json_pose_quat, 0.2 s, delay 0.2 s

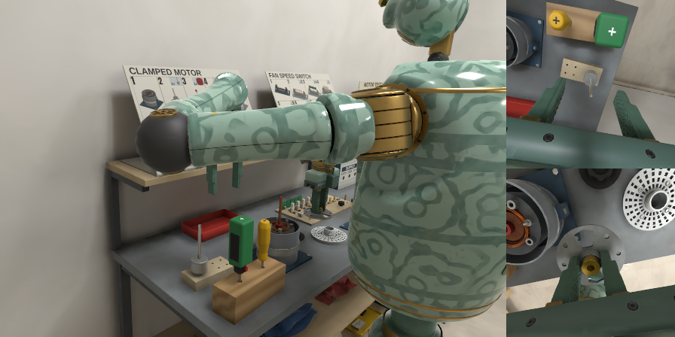R 341 -106 152, 1 1 -100, -2 -100 -1, 26. L 389 235 281, -1 0 -100, 1 100 0, 64. Base. Camera -194 779 548, 65 -71 -27, -73 -68 5
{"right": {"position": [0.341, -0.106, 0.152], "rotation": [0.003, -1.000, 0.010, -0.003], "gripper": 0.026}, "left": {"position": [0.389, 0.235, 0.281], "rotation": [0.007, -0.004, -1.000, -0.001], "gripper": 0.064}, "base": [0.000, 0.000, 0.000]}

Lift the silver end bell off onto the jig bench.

{"right": {"position": [0.318, -0.137, 0.064], "rotation": [0.002, -1.000, 0.005, 0.004], "gripper": 0.000}, "left": {"position": [0.389, 0.235, 0.280], "rotation": [0.007, -0.004, -1.000, -0.002]}}
